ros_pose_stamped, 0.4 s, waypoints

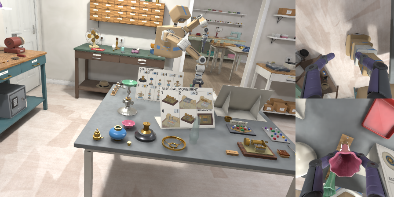R 426 -447 105, 0 0 -100, -77 -64 0, 22, tips 0 -19 145, 0 20 146. L 300 286 392, 0 1 -100, 9 -100 -1, 52, tips 0 35 145, 0 -34 146. Base. Camera 733 -2437 766, -33 87 -36, 91 39 10
right_pose: {position: {x: 0.4259, y: -0.4474, z: 0.1050}, orientation: {x: -0.906, y: 0.423, z: 0.000, w: 0.002}}
right_gripper: {position: 0.0219}
right_thumb: {thumb_x: 0.0000, thumb_y: -0.0187, thumb_z: 0.1451}
right_index: {index_x: 0.0000, index_y: 0.0198, index_z: 0.1459}
left_pose: {position: {x: 0.2995, y: 0.2864, z: 0.3922}, orientation: {x: -0.999, y: -0.046, z: 0.000, w: 0.003}}
left_gripper: {position: 0.0516}
left_thumb: {thumb_x: 0.0000, thumb_y: 0.0346, thumb_z: 0.1454}
left_index: {index_x: 0.0000, index_y: -0.0337, index_z: 0.1463}
base: {forward: 0.0000, left: 0.0000, turn_left: 0.000}

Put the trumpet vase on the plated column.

right_pose: {position: {x: 0.4263, y: -0.4478, z: 0.1266}, orientation: {x: -0.906, y: 0.423, z: 0.000, w: 0.002}}
right_gripper: {position: 0.0072}
right_thumb: {thumb_x: 0.0000, thumb_y: 0.0065, thumb_z: 0.1329}
right_index: {index_x: 0.0000, index_y: -0.0174, index_z: 0.1254}
left_pose: {position: {x: 0.2995, y: 0.2865, z: 0.3922}, orientation: {x: -0.999, y: -0.046, z: 0.000, w: 0.003}}
left_gripper: {position: 0.0513}
left_thumb: {thumb_x: 0.0000, thumb_y: 0.0347, thumb_z: 0.1454}
left_index: {index_x: 0.0000, index_y: -0.0344, index_z: 0.1462}
